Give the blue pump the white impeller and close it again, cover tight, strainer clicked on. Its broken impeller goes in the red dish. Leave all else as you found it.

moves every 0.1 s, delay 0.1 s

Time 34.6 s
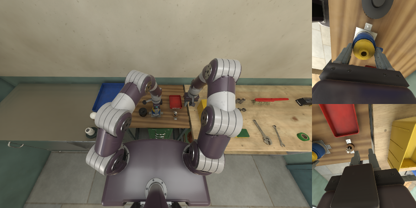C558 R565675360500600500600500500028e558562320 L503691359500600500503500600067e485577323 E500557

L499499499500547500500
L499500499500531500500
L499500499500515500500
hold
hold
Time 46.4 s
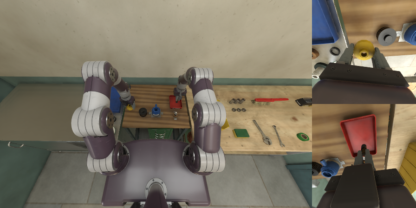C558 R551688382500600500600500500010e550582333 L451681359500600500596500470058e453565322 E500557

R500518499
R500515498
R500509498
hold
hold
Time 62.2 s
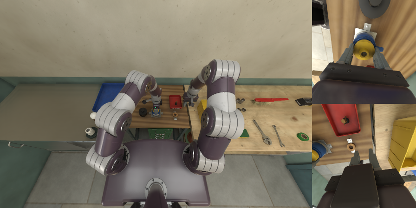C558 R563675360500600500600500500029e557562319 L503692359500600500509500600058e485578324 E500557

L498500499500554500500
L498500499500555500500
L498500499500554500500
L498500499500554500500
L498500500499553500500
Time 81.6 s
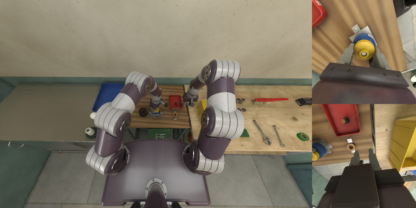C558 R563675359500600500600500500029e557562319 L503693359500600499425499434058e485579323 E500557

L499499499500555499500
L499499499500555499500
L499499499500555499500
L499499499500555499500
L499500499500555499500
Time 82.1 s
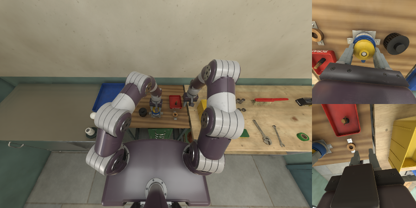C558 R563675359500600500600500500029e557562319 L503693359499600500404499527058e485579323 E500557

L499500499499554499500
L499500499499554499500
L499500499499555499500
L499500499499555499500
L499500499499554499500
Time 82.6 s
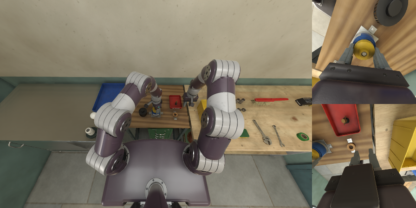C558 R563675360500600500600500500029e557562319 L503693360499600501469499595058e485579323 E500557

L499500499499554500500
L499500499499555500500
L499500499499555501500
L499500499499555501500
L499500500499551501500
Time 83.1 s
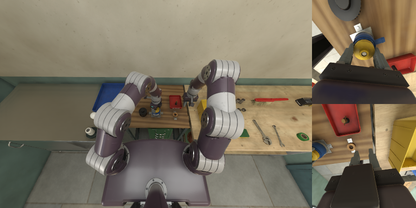C558 R563675360500600500600500500029e557562319 L503693360501600501563499578058e485579323 E500557

L499500500499545501500
L499500500499537501500
L499500500500530501500
L499500500500524501500
L499500500500519501500
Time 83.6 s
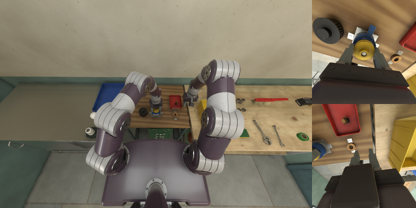C558 R563675360500600500600500500029e558562319 L503693359501600500599499513058e485579323 E500557

L499500500500513501500
L499500500500510501500
L499500500500507501500
L499500500501506501500
hold
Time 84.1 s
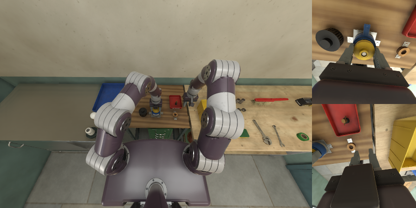C558 R563675360500600500600500500029e557562319 L503693360500600499600500492058e485579324 E500557

hold
L499500499500502500510
L499500499500502500509
hold
hold
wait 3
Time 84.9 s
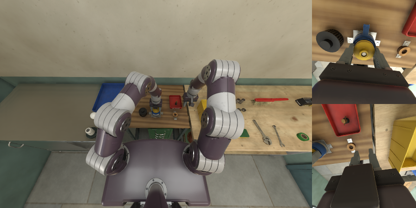C558 R563675359500600500600500500029e557562319 L503693360500600500599500490062e485579323 E500557

hold
L499497499500501500500
L499491499
L498485499
L495478498500499500500
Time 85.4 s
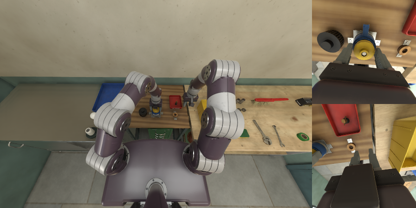C558 R563675359500600500600500500029e557562319 L503692359500600500599500488067e484578323 E500557

L487476499500497500500
L472482499500493500500
L458490499500489500500
L450496499500487500500
L451502499500487501500
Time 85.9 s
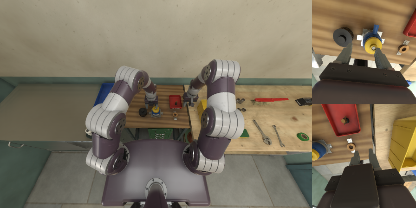C558 R563675359500600500600500500029e557562319 L492683360500600500600500497067e477570321 E500557

L459512499500489501500
L472518499500492501500
L485518499
L495513499500499500500
L499507499
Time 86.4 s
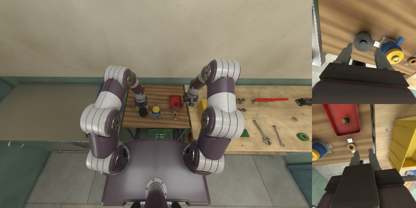C558 R564675359500600500600500500029e558562319 L475689360500600500599500514067e468572324 E500557

hold
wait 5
L500499499
hold
hold
L500504499
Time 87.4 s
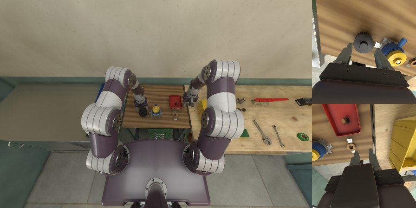C558 R563675359500600500600500500029e558562319 L475691360500600500599500514067e467573325 E500557

L500509499
L500514499
L500515498
L499512498
L499508499
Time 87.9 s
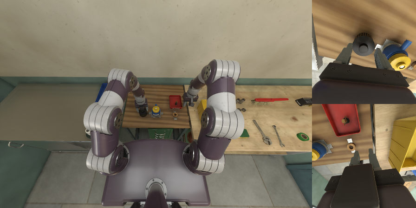C558 R563675359500600500600500500029e558562319 L475696360500600500599500514067e468578327 E500557

L500504499
L500501499
hold
hold
hold
L499499499500500500460
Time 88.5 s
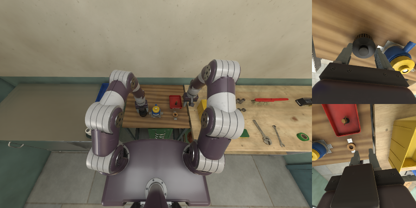C558 R563675359500600500600500500029e558562319 L475698360500600500599500514067e468580328 E500557

L500499499500500500460
L500499499500500500466
hold
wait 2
L499496499
L499490499
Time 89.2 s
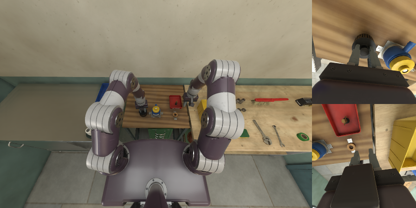C558 R563675359500600500600500500029e558562319 L475698360500600500599500514027e468580328 E500557

L500478499
L500465499
L502455499
L506451499499502500500
L516457499499505500500
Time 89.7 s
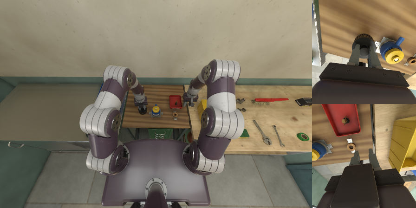C558 R563675359500600500600500500029e558562319 L475685360500600501599500514027e467569322 E500557

L528471499499508500500
L540484500500511500500
L548494500500513500500
L548502500500513500500
L540509499500510499500
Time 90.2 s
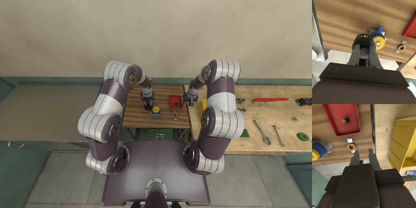C558 R564675359500600500600500500029e558562319 L491672360499600500600501498027e475562316 E500557

L526513499500506499500
L511514499500503499500
L502510499
L499504499
hold
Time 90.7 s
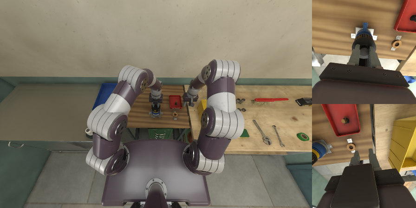C558 R563675359500600500600500500029e557562319 L503677359500600500599500488027e482568318 E500557

hold
hold
hold
L499504499
L499509499
L499511499
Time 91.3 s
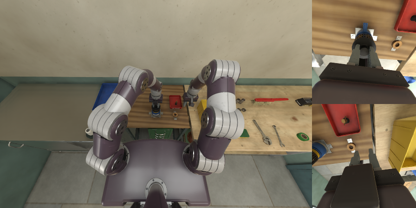C558 R563675359500600500600500500029e557562319 L503679360500600500599500488027e482569319 E500557

L499510499
L499509498
L499507498
L499506499
L499507499
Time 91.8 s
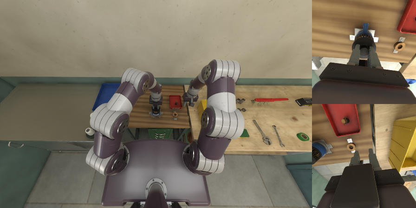C558 R563675359500600500600500500029e557562319 L503684359500600500599500488027e483573320 E500557

L499509499
L499512499
L499513499
L499514500
hold
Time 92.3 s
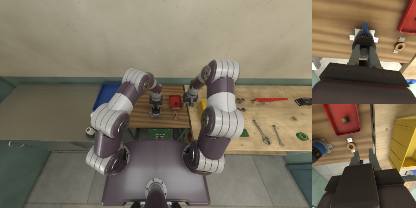C558 R564675360500600500600500500029e558563321 L503685361500600500599500488027e484574323 E500557

L499514499500500500500
hold
hold
L499510499
L499506499
L499502499
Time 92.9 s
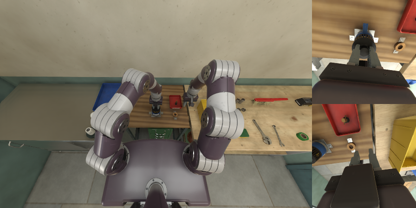C558 R564675360500600500600500500029e558562320 L503685361500600501599500487027e484574322 E500557

L499498499
hold
L499497499
hold
hold
L499499499500500500500
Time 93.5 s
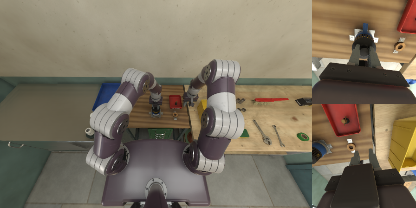C558 R563675359500600500600500500029e557562319 L503685359500600500599500487027e483573320 E500557

hold
hold
hold
L499499498500500500523
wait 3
L499497499
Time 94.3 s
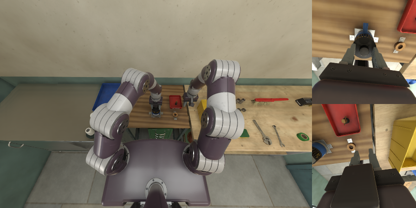C558 R563675359500600500600500500029e557562319 L503684359500600500599500487050e483573320 E500557

L499491500
L498482499
L495473496500499500500
L487469490499498500500
L476472481499496500500
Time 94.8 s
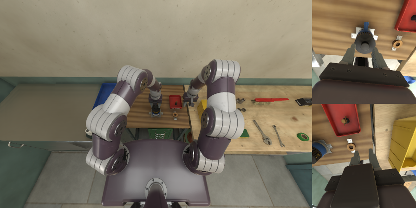C558 R563675359500600500600500500029e557562319 L502676358500600501599500488050e482568318 E500557

L466479473500494500500
L461485468500493501500
L461489467499492501500
L463491469499492500500
L468493474499493500500
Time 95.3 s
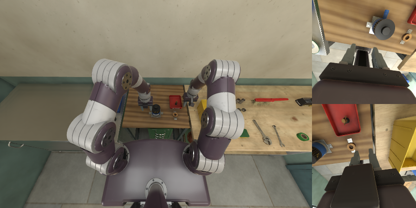C558 R564675360500600500600500500029e558562319 L484667345500600501600500500050e471554307 E500557

L476495481499494501500
L486497488499496501500
L494499494
hold
hold
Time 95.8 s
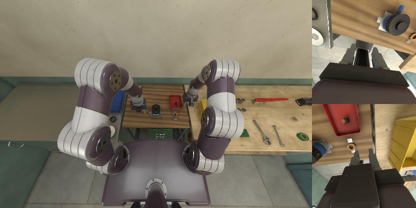C558 R564675360500600500600500500029e558562319 L476665338500600500600500507050e465550302 E500557

hold
hold
hold
hold
hold
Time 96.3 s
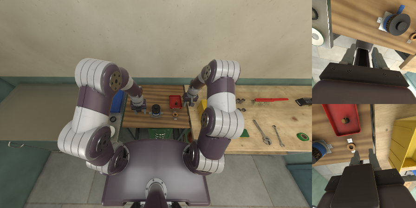C558 R563675360500600500600500500029e558562319 L476665338500600500600500507050e465550302 E500557

hold
hold
hold
hold
hold
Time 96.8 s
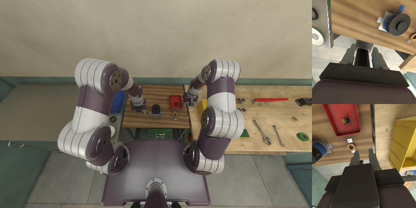C558 R563675360500600500600500500029e558562319 L476665338500600500600500507050e465550302 E500557

done
